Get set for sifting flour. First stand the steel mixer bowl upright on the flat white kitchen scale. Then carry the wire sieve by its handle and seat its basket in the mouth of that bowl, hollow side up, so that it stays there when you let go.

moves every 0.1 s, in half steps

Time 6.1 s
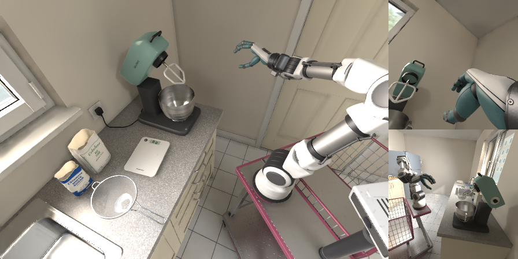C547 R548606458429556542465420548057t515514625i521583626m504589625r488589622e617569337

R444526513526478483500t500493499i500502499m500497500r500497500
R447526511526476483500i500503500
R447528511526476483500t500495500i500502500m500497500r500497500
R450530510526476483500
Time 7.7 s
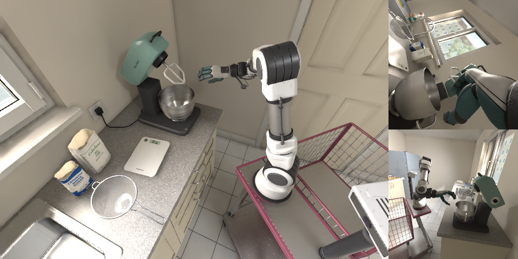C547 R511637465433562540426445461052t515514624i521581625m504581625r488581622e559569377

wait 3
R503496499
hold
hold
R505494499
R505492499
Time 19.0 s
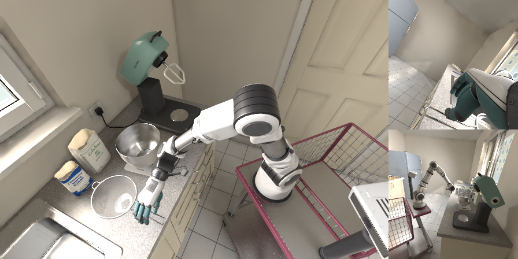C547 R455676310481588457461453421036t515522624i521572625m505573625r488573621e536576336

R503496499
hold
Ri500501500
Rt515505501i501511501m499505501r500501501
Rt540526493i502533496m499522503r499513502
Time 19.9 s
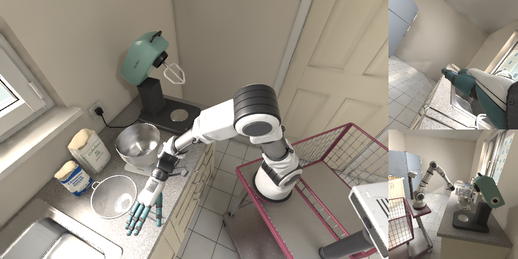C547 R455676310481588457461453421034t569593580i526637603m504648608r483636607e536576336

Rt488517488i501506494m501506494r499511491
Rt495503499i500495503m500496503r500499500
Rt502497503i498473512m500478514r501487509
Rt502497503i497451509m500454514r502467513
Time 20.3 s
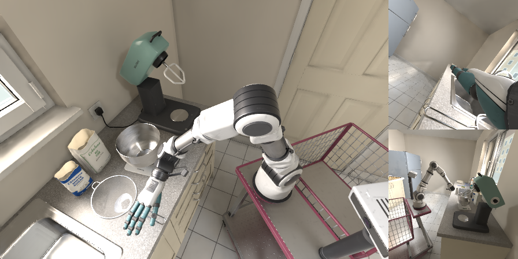C547 R455676310481588457461453421021t559602576i526631607m504644611r483637605e536576336

Rt505494504i497452500m500445503r503450506
Ri499468492m500457493r503452496
Rr502472492
Rm500492496
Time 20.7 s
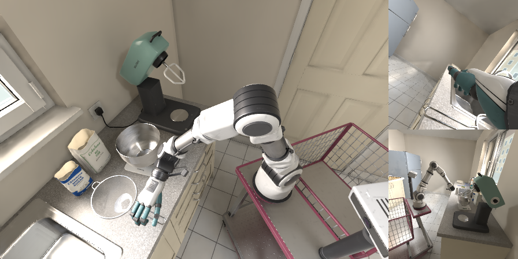C547 R455676310481588457461453421000t564596579i523582606m504587612r487582608e536576336

Rr500497498
R503500499
R500516500500502500500
R497538501
R497556501500504500500
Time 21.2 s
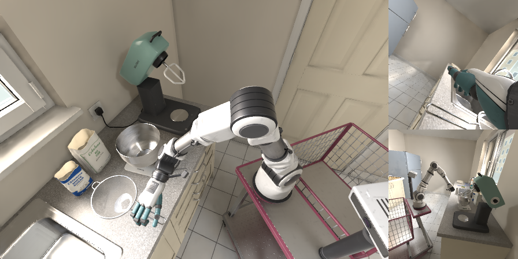C547 R455680310481588457460453421000t564596580i523581605m505584611r487579606e533577336

R497564501
R498564499502504501500e452536479
R501560498e455536478
R504546498
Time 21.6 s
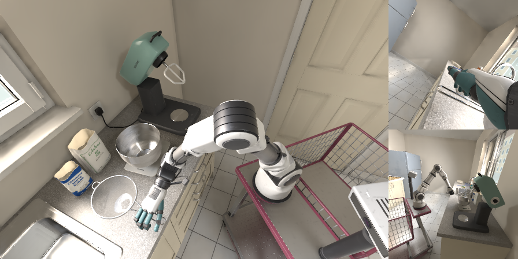C547 R454693310480588458458453422000t564596580i523581605m505584611r487579606e524584332

R503536499
R503518499
hold
hold
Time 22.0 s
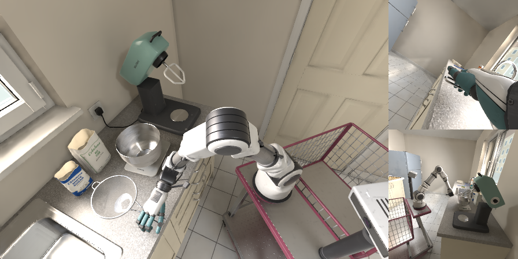C547 R454699310480588458458453422000t564596580i523581605m505584611r487579606e520587331

Ri499487493m500486492r501486492
hold
Ri499488492m500486492r501487492
Ri500490491m500488490r500489490
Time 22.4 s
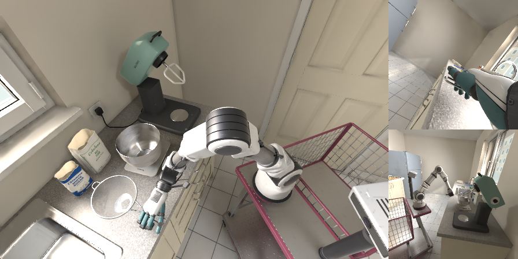C547 R454699310480588458458453422000t564596580i522568598m505570603r488565598e520587331

R503498499i500491491m500490490r500490490
Ri500492490m501491489r500492489
Ri500493490m501493489r501494489
Ri500494490m500493489r500494489
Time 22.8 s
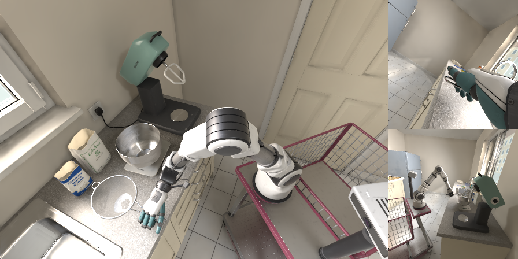C547 R454699310480588458458453422000t564596580i522558586m505558590r488555585e520587331

Ri500494490m500493488r500494489
Ri500494489m500494488r500494488
Ri500495489m500494487r500495488
Ri500501500m500501500r501500500
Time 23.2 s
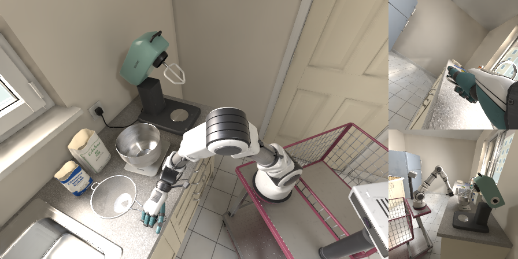C547 R454699310480588458458453422000t564596580i522551574m505551577r488548572e520587331

Rt499501500i500500499m500500499r500500499
Rt498501500i500500499m500500499r500500499
Rt496502500i500500498m500500498r499500498
Ri500500497m500500497r500500498
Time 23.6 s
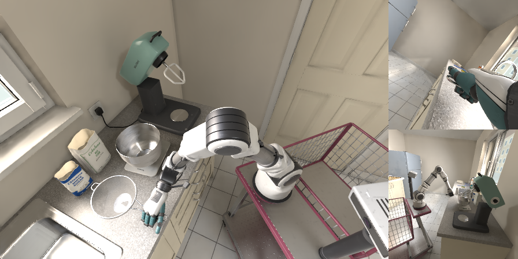C547 R454699310480588458458453422000t563597579i522550572m505550573r488547569e520587331

Rt497501499i500500497m500500497r500500498
Rt497501499i500500496m500500496r500500497
Rt499500500m500500496r500500497
Rt503498501i500500496m500500496r500500497
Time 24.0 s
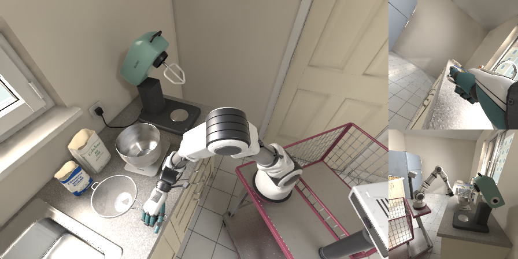C547 R454699310480588458458453422000t559598578i522550569m505550569r488547566e520587331

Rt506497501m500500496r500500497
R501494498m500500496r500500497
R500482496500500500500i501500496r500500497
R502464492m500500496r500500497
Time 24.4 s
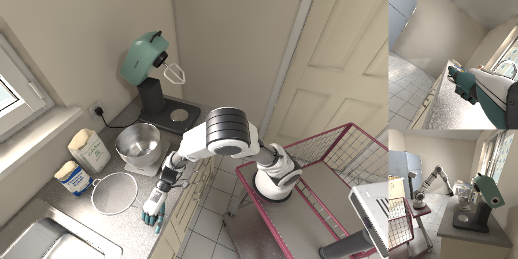C547 R454699310480588458458453422000t563596579i522549567m505550566r488547563e520587331

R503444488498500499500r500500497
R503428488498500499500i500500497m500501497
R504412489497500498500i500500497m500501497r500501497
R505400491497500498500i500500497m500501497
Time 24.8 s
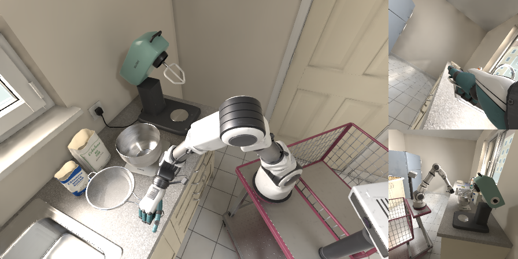C547 R454685308482588456457452423000t564596579i523548565m505549563r488547560e530580334

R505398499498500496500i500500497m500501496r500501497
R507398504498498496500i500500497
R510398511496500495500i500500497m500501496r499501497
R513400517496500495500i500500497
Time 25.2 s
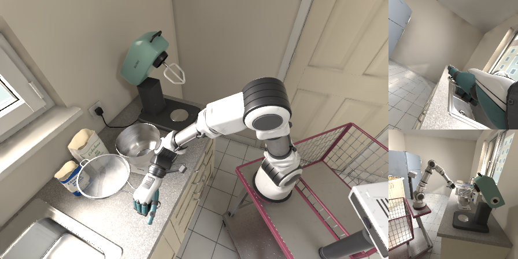C547 R455664308485587453456452424000t564596579i523547564m505548561r488546558e543572339

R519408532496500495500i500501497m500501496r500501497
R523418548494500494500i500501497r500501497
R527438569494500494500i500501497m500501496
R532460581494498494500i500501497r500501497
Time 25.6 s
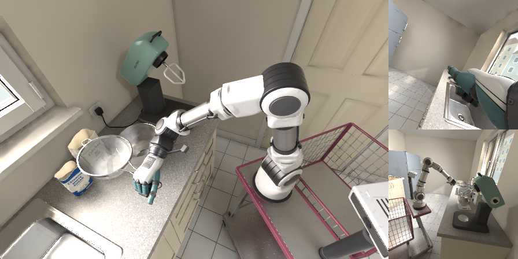C547 R459649316489586450453451426000t564596579i523547562m505547559r488546557e553568346

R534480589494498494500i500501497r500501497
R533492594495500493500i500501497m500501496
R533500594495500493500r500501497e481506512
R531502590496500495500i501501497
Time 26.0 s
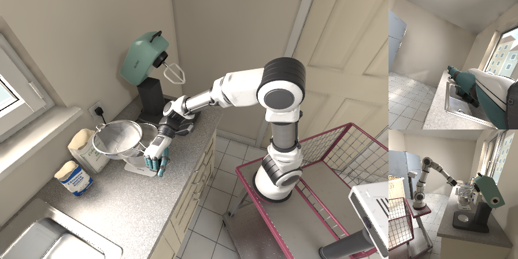C547 R465646334493584446451450429000t564596579i522546561m505547558r488545555e552568350

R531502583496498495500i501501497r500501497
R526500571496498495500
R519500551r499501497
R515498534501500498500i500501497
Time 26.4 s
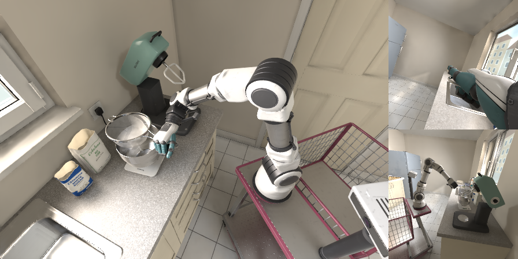C547 R471647350497582443449449430000t564596579i523546561m505546558r488544553e548569353

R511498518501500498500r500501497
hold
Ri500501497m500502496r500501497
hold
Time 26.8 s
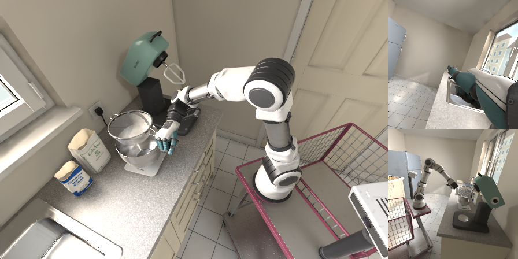C547 R472647354498582442448450431000t565596579i523546561m505546557r488543551e547569354

R503498499i500501496
R504510500504500500500m500502496r500502497
R508526502505500499500
R510544503508500498500
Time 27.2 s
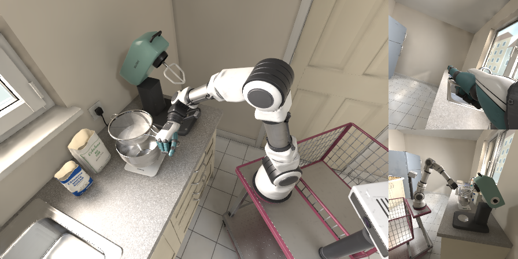C547 R472649354498582444448451430000t565596579i522545560m505546557r488543550e546570354

R510558506509500496500
R510568506509500496500
R509568505506500497500
R506560501505500499500
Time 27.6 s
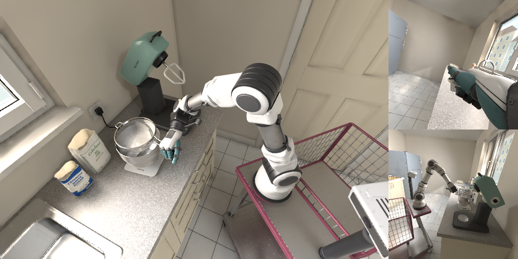C547 R474662355501585447447456428000t565596579i522545560m505546556r487543550e539573354

R504552500e455522494
R503538499e464520495
R503526499i501502496
hold
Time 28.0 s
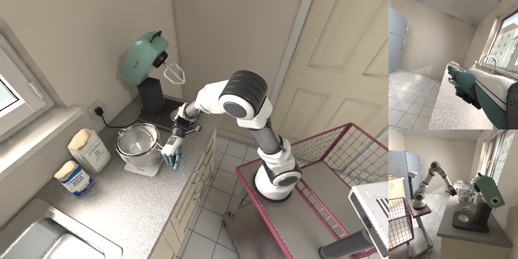C547 R474673356502586448446458427000t565596579i522544560m505545556r487543550e532577353

hold
R504496498r500502497
hold
hold
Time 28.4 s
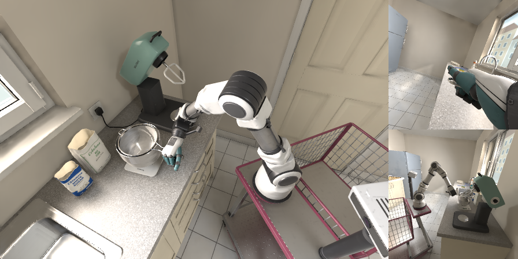C547 R475674356502586449446458427000t565596579i522544559m505545556r487543549e532577353

Rm501502497
R503496499500500500500i500501500m501500501r500499501
Ri500503520m500501522r501498522
R503494499i500524540m500520547r501514546
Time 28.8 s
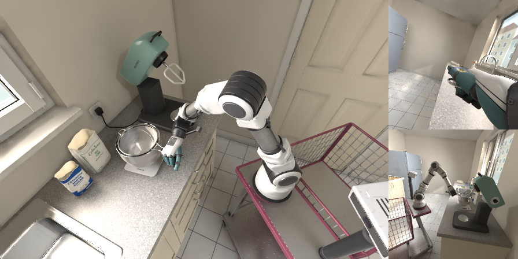C547 R475674356502586449446458427000t565596579i522544563m505544560r488540553e532577353

R501492498i501533541m500535550r499534552
R501488498i501530525
R503486499r499524511
R503480499i500509502m500511503r499511503
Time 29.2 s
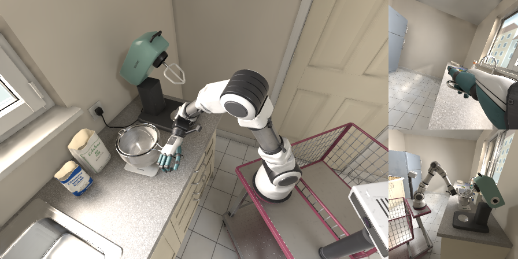C547 R474672356502586449446458427000t565596579i523575604m505578610r487573604e533576353

R503468499
R504452498i500504501
R505434499
R513424501497498501500r500501500
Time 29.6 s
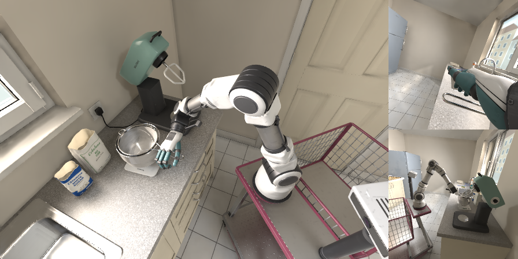C547 R475665356502586449446458427000t564596579i523580605m505583611r487578606e540572353

R528420504493498500500
R543420509487500502500
R557424513484500504500
R568428514481500505500
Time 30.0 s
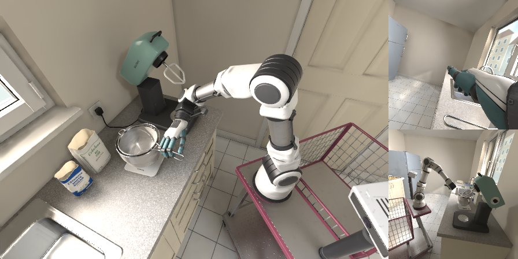C547 R482647357501582442447452430000t565596579i523580605m505584611r487578606e553567356

R569432512482500503500
R560442512485500503500
R548456509487500502500
R532472505492500502500
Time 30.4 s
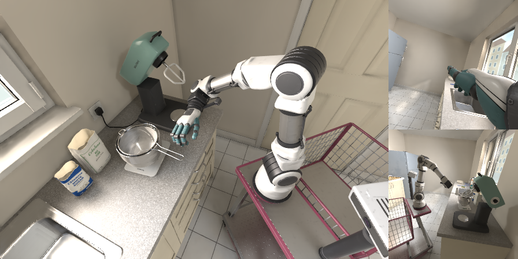C547 R493637359499576435448444436000t565596579i523580605m505584611r487579606e566565358

R516484500
R505494499
hold
hold
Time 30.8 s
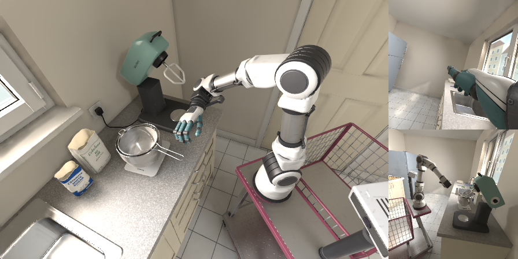C547 R496634360498574433449441437000t565596579i523580605m505584611r487579606e568564358

hold
hold
hold
hold
